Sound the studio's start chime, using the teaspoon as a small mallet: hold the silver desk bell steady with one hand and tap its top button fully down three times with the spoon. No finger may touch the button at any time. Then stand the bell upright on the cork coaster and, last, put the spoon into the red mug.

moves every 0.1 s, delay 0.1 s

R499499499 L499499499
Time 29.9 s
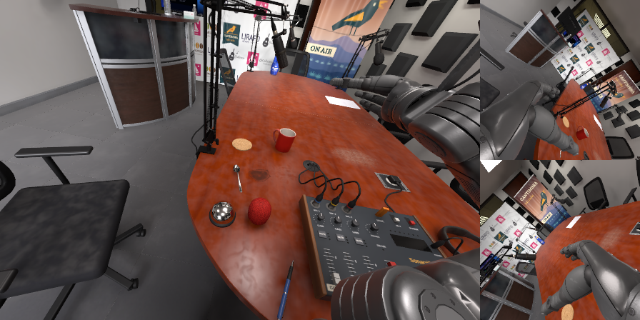C540 R568523350448514584585503553096t515488623i521606624m504606625r487607622l472604602e631560274 L423536294581504559559491419096t515512623i521394624m504394625r487393622l472396602e407607222

Rm500498500
Ri498500500m500481499r500489501l500498501
Ri496500500m500456485r500458494l502476507
Ri495500500m502444462r502436467l506446496
Rm502458456r503448447l507438468
Ri498500500m502482468r502476456l504462454
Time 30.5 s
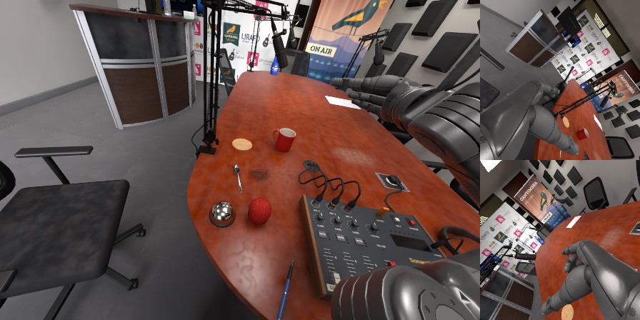C540 R568523351448514584585503553073t515488623i516605624m505548592r489543592l477551598e631560274 L423535294581504559559491419096t515512623i521394624m504394625r487393622l472396602e407607222

Rm501496486l502488462
Rm500499494l500500484
Ri500499500m500500496r500501495l501500494
R497498501499496499500t500506501i499494501m500500497
R492498505497489498500t500511501i499489501
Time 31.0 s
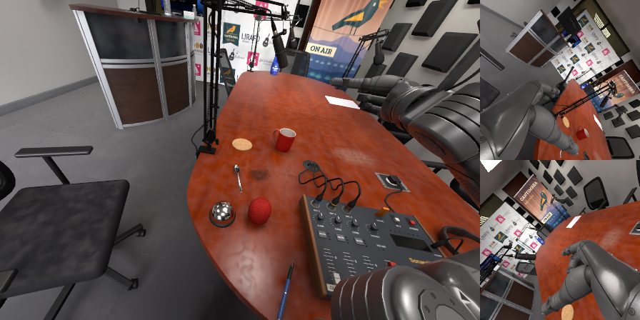C540 R567523351446515583584503554069t515489623i515603624m506544575r490540567l479539560e631560274 L423535294581504559559491419096t515512623i521394624m504394625r487393622l472396602e407607222

R487495510494481496500t500512501i500485501r500500499
R484490514492474494500t500513500i500486500
R482487516493471492500t500513500i500487500
R480487517494469491500t500513500i500490500
R479491517494469491500t500506500i500494500e490496531
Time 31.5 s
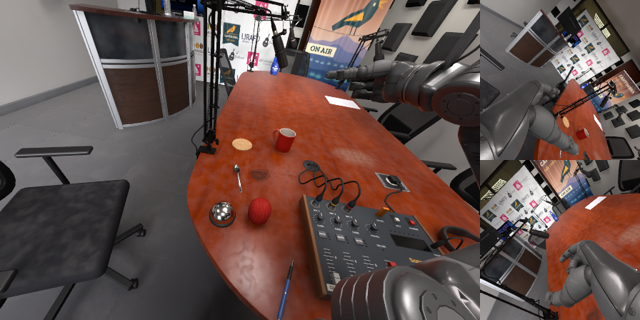C540 R558519357418532548551503586036t515511624i515581625m506544575r490540566l479539559e630559278 L423535294581504559559491419096t515512623i521394624m504394625r487393622l472396602e407607222

R478495518495469490500t500505500i500497500
R477501519496469489500t500503500
R475505519497468489500t500503500i500499500
R474510519498468488500t500504500i500494500m500500499r500500499
R473515519500467488500t500501500i500499500
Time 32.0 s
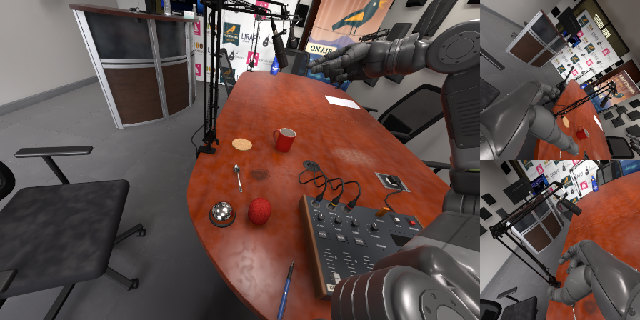C540 R547521364412548503506505600031t515515624i515578625m506544574r490540566l479539559e622556297 L423535293581504559559491420096t515512623i521394624m504394625r487393622l472396602e407607222

R472520519502468488500i500501500
R472525519503467488500
R471530518504467488500
R471534517505467488500
R471539517507468489500 L500499498
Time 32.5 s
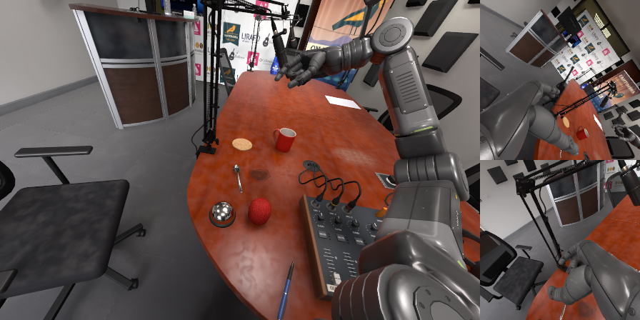C540 R534535372434564461453505588031t515515624i515578625m506544574r490540566l479539559e606554316 L423535293581504559559491420096t515512623i521394624m504394625r487393622l472396602e407607222

R472542516508468490500
R473547514509468491500e458499528
R473550513510467492500
R475552512511468493500
R475555510511468494500
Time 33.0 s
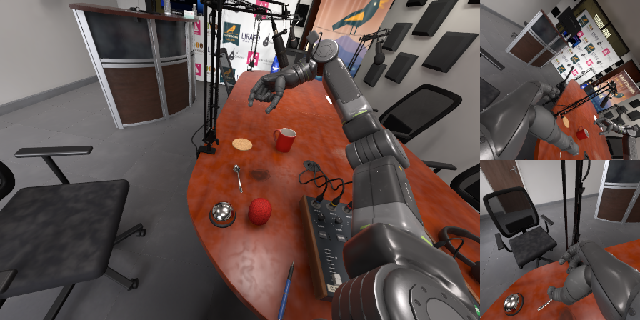C540 R519556379471578445414504552031t515515624i515578625m506544574r490540566l479539559e581550330 L420532293581504559559491420096t515512623i521394624m504394625r487393622l472396602e404603221

R478557508512469495500
R480558506512469497500
R484558504512470498500
R486558502511471499500
R490553499511473500500
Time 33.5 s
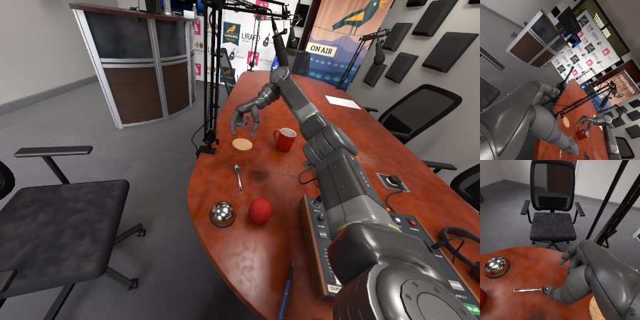C540 R511588383504589455400504499031t515515624i515578625m506544574r490540566l479539559e559556336 L420532293581504559559491420096t515512623i521394624m504394625r487393622l472396602e404603221

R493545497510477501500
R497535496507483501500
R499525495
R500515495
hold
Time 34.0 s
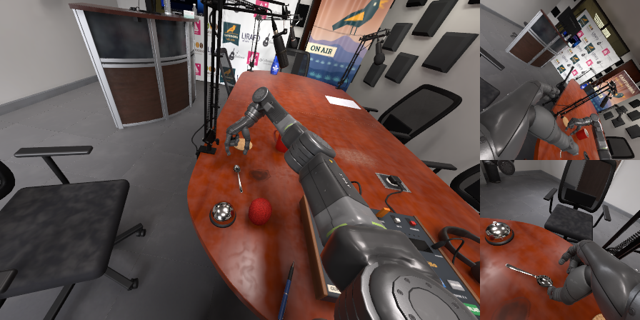C540 R510602382511592463402504480031t515515624i515578625m506544574r490540566l479539559e554562336 L420532293581504559559491420096t515512623i521394624m504394625r487393622l472396602e405603221

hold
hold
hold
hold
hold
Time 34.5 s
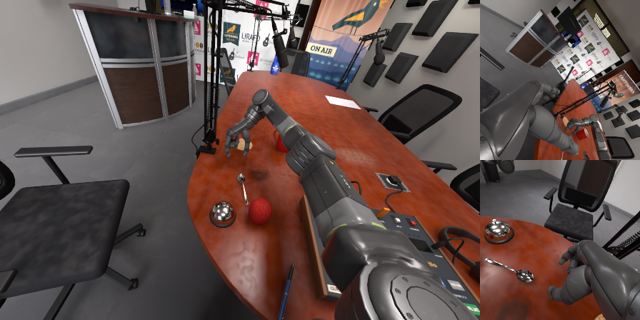C540 R510602382511592463402503481031t515515624i515578625m506544574r490540566l479539559e554562336 L420532293581504559559491420096t515512623i521394624m504394625r487393622l472396602e404603221

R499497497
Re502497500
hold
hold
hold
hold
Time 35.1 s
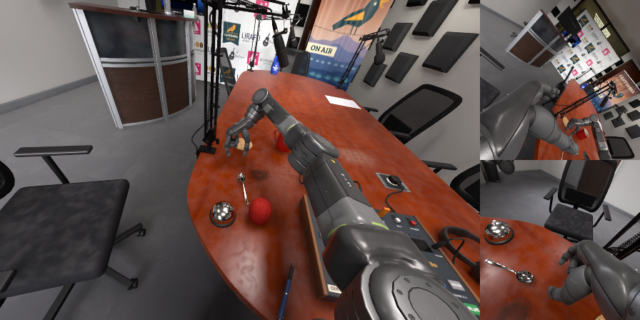C540 R510602382510593464402503481031t515515624i515578625m506544574r490540566l479539559e555561336 L420531293581504559559491420096t515512623i521394624m504394625r487393622l472396602e404603221

R503502492499500500500t500503500i500497500
R506506484497500500500t500507499i500493499m500500498r500500498l500501499
R509511476494500499500t500503500i500498500m500500501r500500501l500501500
R510514473493500499500t500498500i500502500m500500501r500500501l500500501
R510516472493501499500
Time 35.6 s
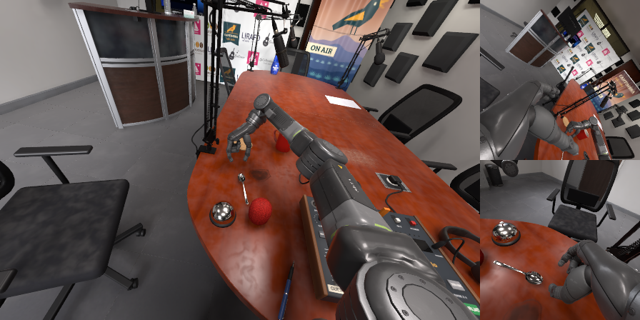C540 R514607373512589457402503480027t515518624i515576625m506544574r490540566l479539560e565566334 L420531292581504559559491420096t515512623i521394624m504394625r487393622l472396602e404603221

R509515475494501499500
R507513479495501499500t500499500
R505512484
R503511489
R501508493
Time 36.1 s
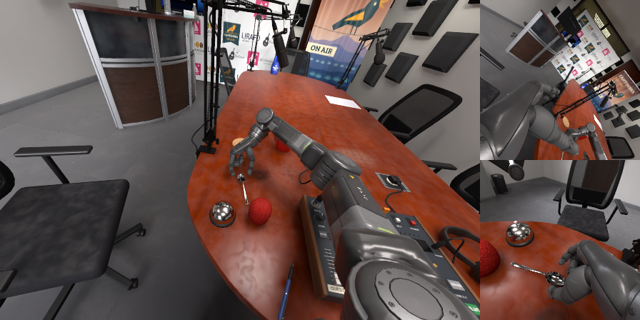C540 R516613365512587452402503481029t515516624i515577625m506544574r490540566l479539560e574571331 L420531293581504559559491420096t515512623i521394624m504394625r487393622l472396602e404603221

R500504495
hold
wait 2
R500500499
R500501499
R500503499
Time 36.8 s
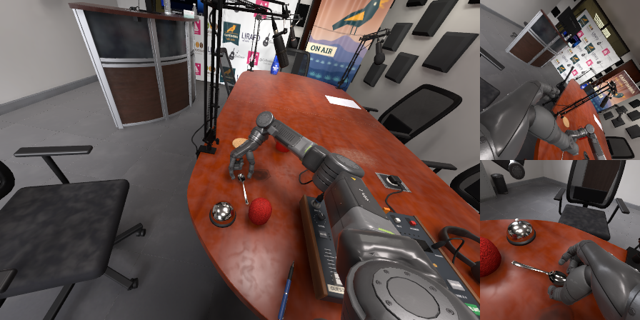C540 R516615364512587452402503481029t515516624i515577625m506544574r490540566l479539560e575572330 L420532293581504559559491420096t515512623i521394624m504394625r487393622l472396602e404603221

R500504499
R500504499
R500504499
R500503499
R500499499
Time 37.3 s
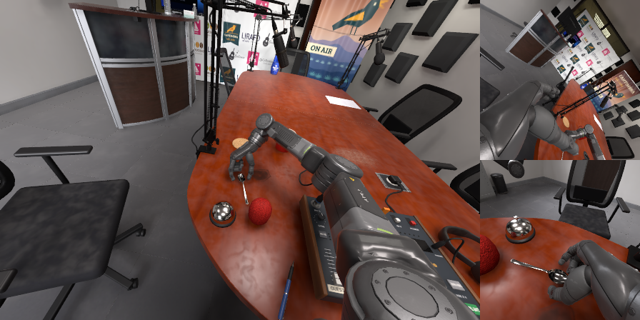C540 R516616364512587452402503481029t515516624i515577625m506544574r490540566l479539560e574572330 L420531293581504559559491420096t515512623i521394624m504394625r487393622l472396602e404603221

hold
Ri499500501
hold
hold
hold
hold
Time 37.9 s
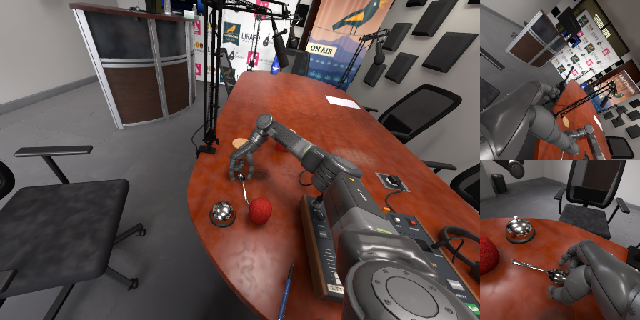C540 R520620365512587452402503481029t515516624i515577626m506544574r490540566l479539560e578576330 L423535293581504559559491419096t515512623i521394624m504394625r487393622l472396602e408607222

R501500499499499499500t500503500i500496499
Rt500505500i500493499
hold
Rt500504500
Rt500504500i500496500
Ri500496500
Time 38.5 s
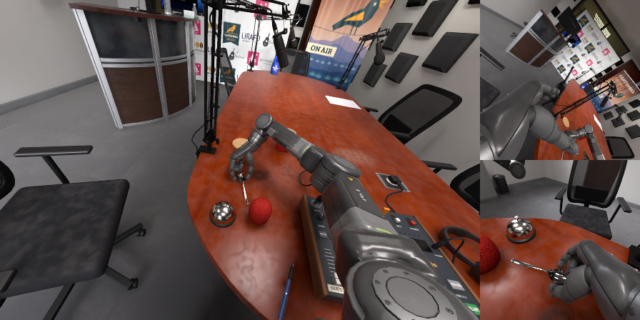C540 R520620365513586451402503481020t515522624i515571625m506544574r490540566l479539560e577576331 L423535293581504559559491419096t515512623i521394624m504394625r487393622l472396602e408607222

Rt500504500
Rt500504500i500496500
Rt500504500i500496500
Rt500504500i500496500
Rt500501500i500498500
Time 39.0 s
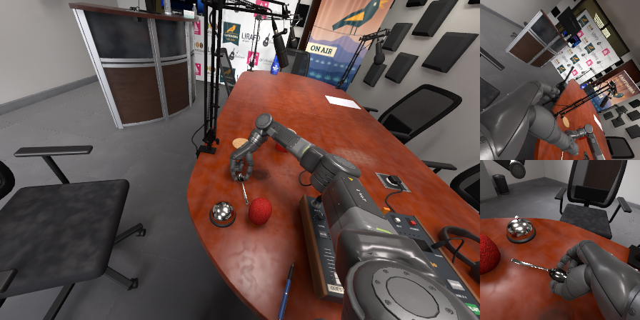C540 R520620365513586451402503481014t515527624i516568626m506544574r490540566l479539560e577576331 L423535293581504559559491419096t515512623i521394624m504394625r487393622l472396602e408607222

Rt501510497i501490497m500500499r500500499l500500499
Rt502520494i503479493m500500497r500500497l501500497
Rt502528489i504471488
Rt502521492i503480492m500500497r500500497l501501497
Rt501512495i500489495m500500497r500500497l501500497
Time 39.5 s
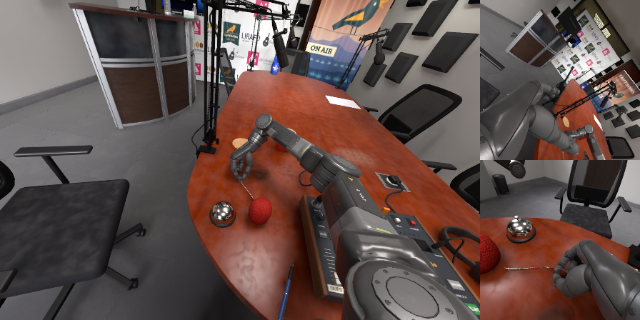C540 R517617364513586451402503480000t515541620i522553622m506544571r490540563l479539557e574572330 L420532293581504559559491420096t515512623i521394624m504394625r487393622l472396602e404603221

Rt502502500i496497499m500500497
Rt503500501i497499500m500500497r500500497l500500498
Rt504501500i499499500m500500497r500500497l500500498
Rt504505499i500495499m500500497l500500498
Rt502507498m500500497r500501497l500501498
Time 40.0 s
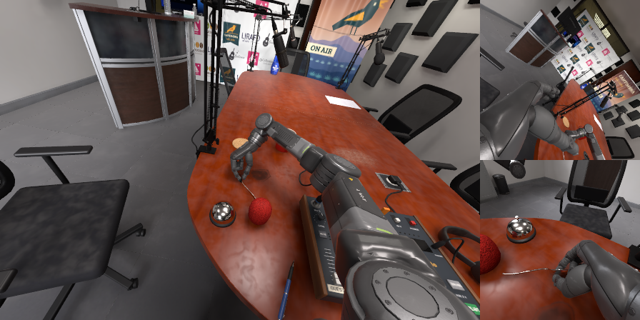C540 R520620365513586451402503481000t516538622i517554623m506544566r490540559l479539553e577576331 L423535293581504559559491419096t515512623i521394624m504394625r487393622l472396602e407607222

Rt502508498i501494498m500500497
Rt502509497i501493497l500501499
Rt502510497i501492497m500501498r500501499l500501499 Li501500500r500508501l500501501
Li502500500m501500500r500538496l502520507
Rr500501499l500501499 Lm502500500r502563471l505552498
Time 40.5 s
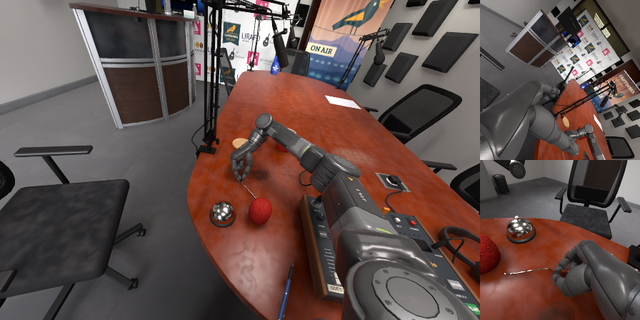C540 R520620365513586451402503481000t516539622i517554623m506545563r490541557l478541551e577576331 L423535293581504559559491419096t515512623i522395624m504394625r487406623l472400605e408607222

Ri501491497r499501499 Lr502554450l507563471
Li501500500r502528451l505542452
Lr501505472
Ll500500482
Lr500499497
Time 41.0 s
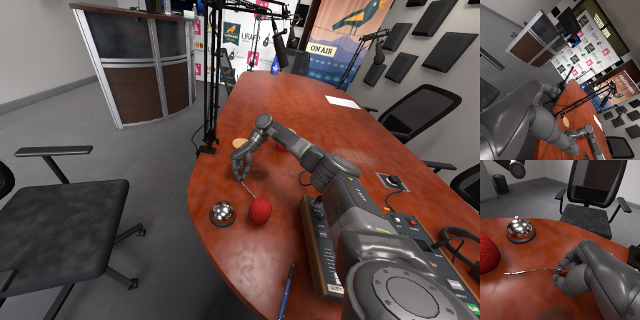C540 R520620365513586451402503481000t516539622i517554623m506545563r490542556l478542551e577576331 L423535293581504559559491419096t515512623i524395624m506394625r490460568l478461562e408607222

R502493499t503514495i502489496r500501500 L504503501499501501500t500499500i500503501m500501500l501500498
R506480500t503516494i502486494 L512510506498504504500t500494502i500505502m500503501r500500498l501499498
R512462499504499503500t503514495i502487495 L523520513496508508500t500498501i500502501m500502500r500500499
R518446496510497508500t501506498i501493497r500501499 L533528518495511511500m500502500
R521437489516495514500 L539534521494513513500t500501500
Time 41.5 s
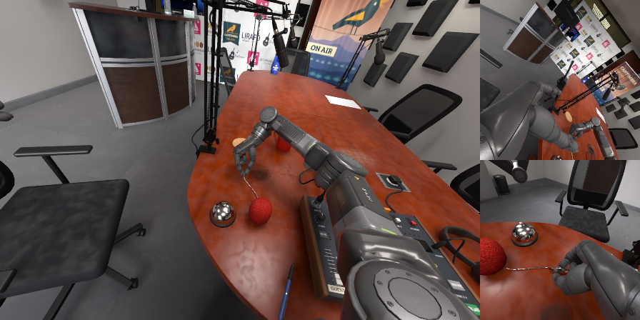C540 R522601364508591458402499478000t516540623i516554624m506545563r490543556l478542551e580568329 L430541298586516549550493414096t515510624i524397625m506397626r490460566l479461559e406604222

R519435482520493518500 L542536523495514514500
R512439475522492520500t502510496i502490496 L542537524495514514500e506501507
R506446469523491520500t502512495i502488495 L541538524496513514500e502498505
R500453465524491521500t502515494i503485493 L541538523496513514500e502496507
R495459462524491521500t502517492i503482491 L542538523497513514500e499492508
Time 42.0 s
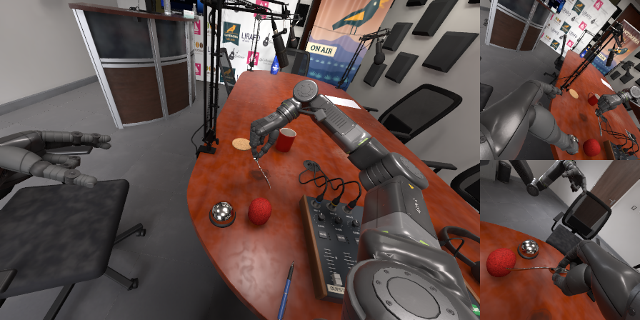C540 R524575353479598495411479460000t517540622i517554623m506545563r490543555l478542551e602558316 L450560309588540526530495405096t515510624i524397625m506397625r490460566l479461559e408604226

R490466461523491521500t503520491i504480490 L544538523498513514500e496487510
R485473459523491521500t503521490i503479489 L543539523499513514500e495485512
R481481460523491521500t503521490i502477488 L542538523499513514500e495480516
R477488460523491522500t503522490e523485465 L543538522499513515500e497476520
R474497462523492522500 L543537521500513516500e505479524
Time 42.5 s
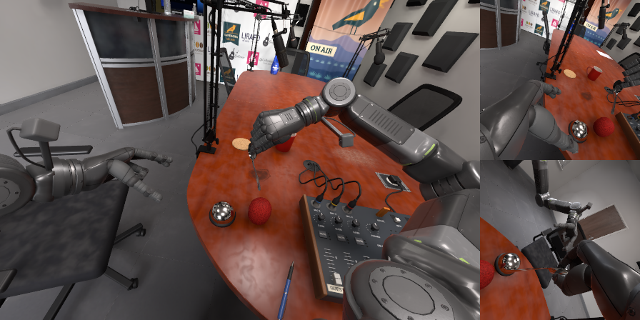C540 R516565336449583523426472439000t516541622i517554623m506545563r490543555l478542551e617547298 L469578319580559507511497401096t515510624i524397625m506397625r490460566l479461559e407596233

R473506465522492521500 L541537520501514516500e516487527
R475513472519493517500 L537533517502514515500
R479515480515494514500 L532528512502513514500
R483516486511496510500t503519492i504481491 L525522507502510511500
R488516491506498506500t502511496i502488495 L517517503502507507500
